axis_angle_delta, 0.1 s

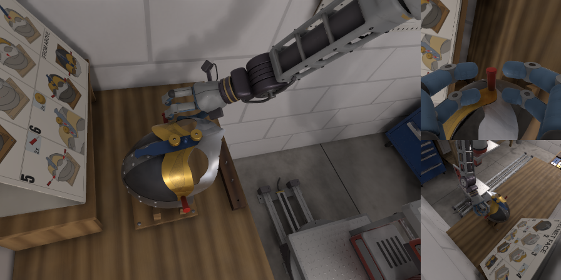R 738 -487 196, 77 -21 -61, -64 -25 -72, 26, tips 18 -21 130, 18 21 131, -18 21 131, -18 -21 131. Base. Camera 821 -94 702, -26 -48 -83, -95 26 15

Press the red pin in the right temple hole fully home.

position: -0.8 0.1 0.6; rotation: 0.76 0.58 0.31 0.1; gripper: 2.7; thumb: 0.0 0.0 0.1; index: 0.0 0.0 0.0; middle: 0.0 0.0 0.0; ring: 0.0 0.0 0.0
base: 0.0 0.0 0.0
